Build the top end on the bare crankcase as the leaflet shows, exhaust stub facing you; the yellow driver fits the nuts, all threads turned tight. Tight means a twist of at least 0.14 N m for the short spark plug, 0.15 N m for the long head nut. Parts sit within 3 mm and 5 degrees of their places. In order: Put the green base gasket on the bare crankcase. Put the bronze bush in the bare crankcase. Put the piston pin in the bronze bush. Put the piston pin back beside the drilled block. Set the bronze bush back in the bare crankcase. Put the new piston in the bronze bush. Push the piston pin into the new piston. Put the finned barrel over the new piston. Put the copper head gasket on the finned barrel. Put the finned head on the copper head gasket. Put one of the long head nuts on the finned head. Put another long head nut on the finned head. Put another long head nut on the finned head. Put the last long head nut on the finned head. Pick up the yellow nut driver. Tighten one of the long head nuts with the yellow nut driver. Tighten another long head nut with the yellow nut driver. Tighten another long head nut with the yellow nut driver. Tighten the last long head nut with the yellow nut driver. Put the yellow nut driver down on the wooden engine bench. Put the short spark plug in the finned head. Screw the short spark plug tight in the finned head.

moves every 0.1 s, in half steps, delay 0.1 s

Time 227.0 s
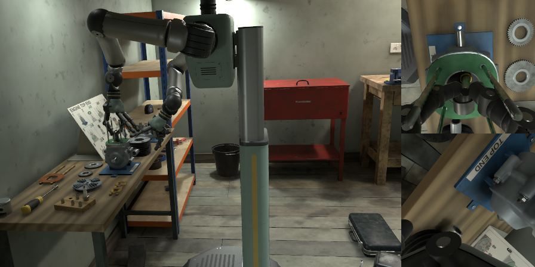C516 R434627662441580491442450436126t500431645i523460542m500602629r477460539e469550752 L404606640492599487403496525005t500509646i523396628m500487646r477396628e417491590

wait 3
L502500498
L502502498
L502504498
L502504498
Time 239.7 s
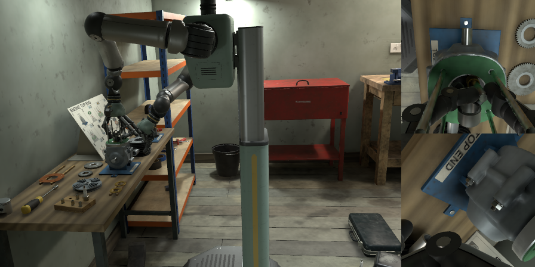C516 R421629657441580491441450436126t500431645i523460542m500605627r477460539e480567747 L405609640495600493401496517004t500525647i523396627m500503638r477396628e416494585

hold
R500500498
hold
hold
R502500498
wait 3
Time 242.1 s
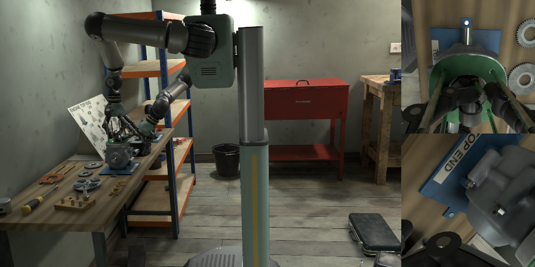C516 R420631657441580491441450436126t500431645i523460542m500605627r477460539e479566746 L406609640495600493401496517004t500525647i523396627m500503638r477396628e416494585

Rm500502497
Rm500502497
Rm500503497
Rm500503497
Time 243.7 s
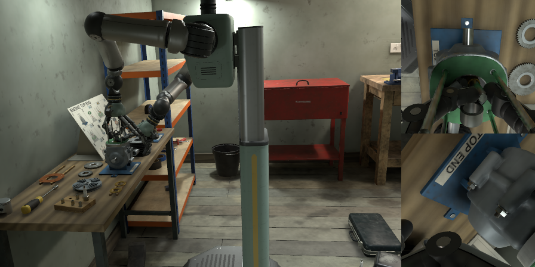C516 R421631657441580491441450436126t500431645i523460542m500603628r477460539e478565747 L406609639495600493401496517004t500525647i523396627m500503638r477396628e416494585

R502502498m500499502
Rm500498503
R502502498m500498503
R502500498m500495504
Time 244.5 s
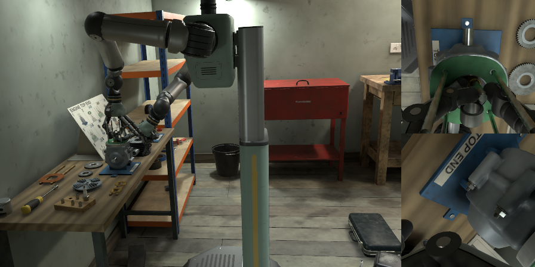C516 R421632656441580491441450437126t500431645i523460542m500605627r477460539e478565747 L406609639495600493401496517004t500525647i523396627m500503638r477396628e416494585

hold
Rm500501499
hold
R500500498m500502498
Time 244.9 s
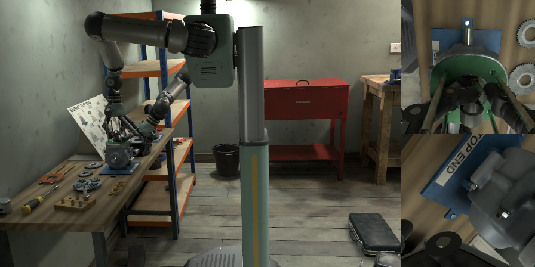C516 R421632657441580491441450437126t500431645i523460542m500606626r477460539e478565747 L406609639495600493401496517004t500525647i523396627m500503638r477396628e416494585

hold
R498498498
R498498500
hold
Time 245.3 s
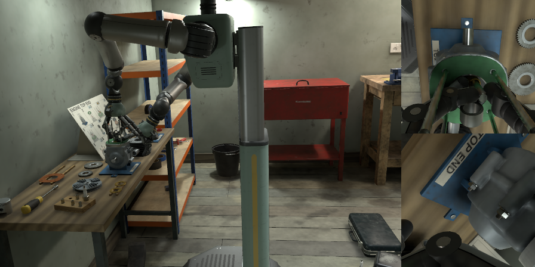C516 R420632656441580491441450436126t500431645i523460542m500608624r477460539e478565746 L406609639495600493401496517004t500525647i523396627m500503638r477396628e416494585

Rm500501499
hold
Rm500501498
hold
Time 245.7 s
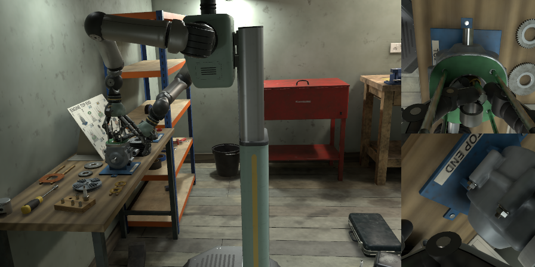C516 R420632657441580491441450436126t500431645i523460542m500608624r477460539e478565746 L406609639495600493401496517004t500525647i523396627m500503638r477396628e416494585

Rm500501498
Rm500503497
hold
Rm500503497
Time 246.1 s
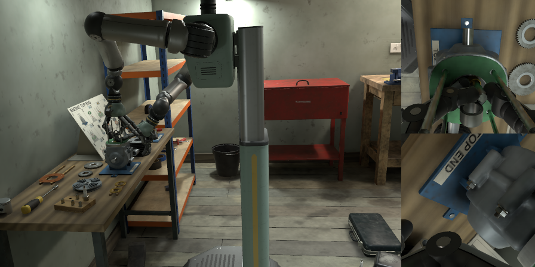C516 R420632657441580491441450436126t500431645i523460542m500607624r477460539e478565747 L406609639495600493401496517004t500525647i523396627m500503638r477396628e416494585

R502494498e500498498 L502492498
R503490497e500492498 L502488498e500492502
R503490497 L502490498
hold
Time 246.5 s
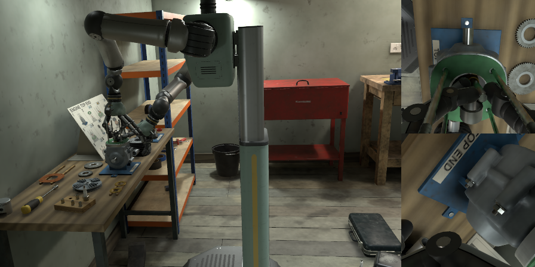C516 R420630657441580491441450436126t500431645i523460542m500610622r477460539e478564746 L406608640495600493401496517004t500525647i523396627m500503638r477396628e416492585

R502500498
L500498498
hold
hold
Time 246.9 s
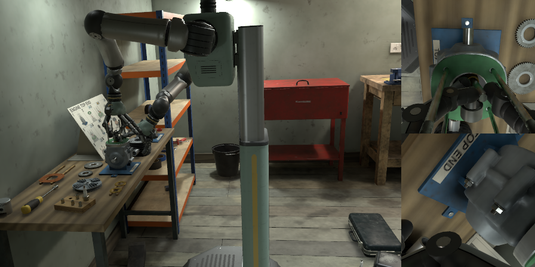C516 R420630657441580491441450436126t500431645i523460542m500610622r477460539e478564746 L406608639495600493401496517004t500525647i523396627m500503638r477396628e416492585

R504496499
hold
R508494500
R510490500502500500500
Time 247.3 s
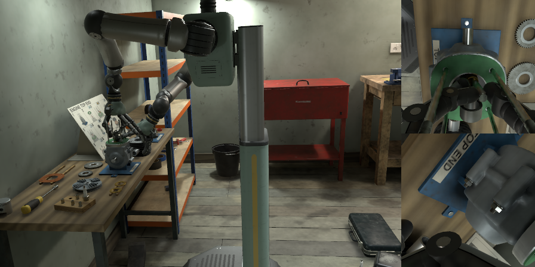C516 R420630657441580491441450436126t500431645i523460542m500610622r477460539e479564747 L406608639495600493401496517004t500525647i523396627m500503638r477396628e416492585

R518490502
R526492504
R533492507
R539494511
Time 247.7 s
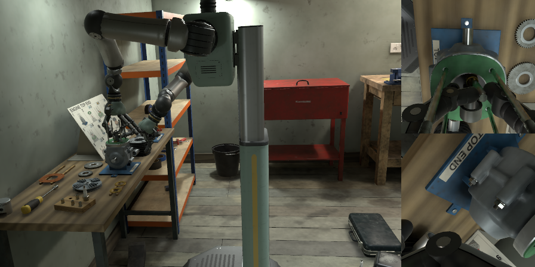C516 R424628658441580492441450436126t500431645i523460542m500610622r477460539e478561749 L406608639495600493401496517004t500525647i523396627m500503638r477396628e416492585

R544496516500500500500
R549500517
R547502519e452446504
R533502516
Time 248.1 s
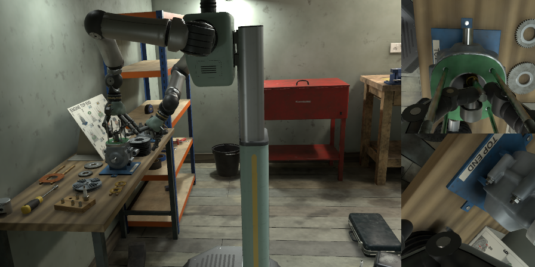C516 R433627661441580491442450436126t500431645i523460542m500610622r477460539e469549751 L406608640495600493401496517004t500525647i523396627m500503638r477396628e416492585

R526502510
R521498509
R523498509e477482491
R523498509e474482486
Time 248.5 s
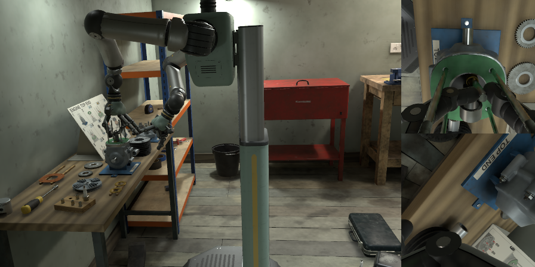C516 R438627664441580491442450436126t500431645i523460542m500610622r477460539e461543749 L406608639495600493401496517004t500525647i523396627m500503638r477396628e416492585

R523500507e467478480
R521498507e466480476
R520496502500500500500e493516484
R519496506e524552493
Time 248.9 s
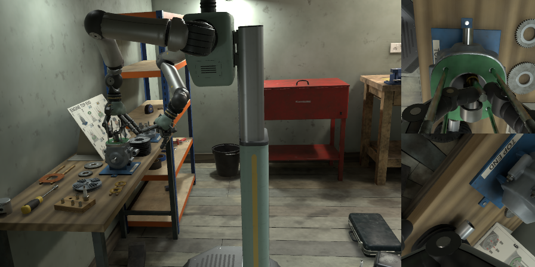C516 R441627666441580491442450436126t500431645i523460542m500610622r477460539e455540744 L406608639495600493401496517004t500525647i523396627m500503638r477396628e416492585

R523496517e542568495
R524494520502502502500e554574504
R528492514500502502500e597582524
R524492520502502502500e630572541
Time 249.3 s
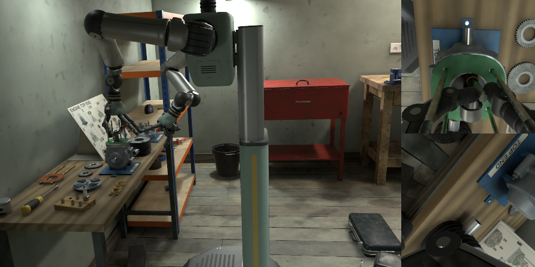C516 R447626669442581490441450436126t500431645i523460542m500610622r477460539e469556746 L406608640495600493401496517004t500525647i523396627m500503638r477396628e416492585

R523492526e622548540
R524490522e594526529
R525490518501500504500e570512524
R531484527e571494532
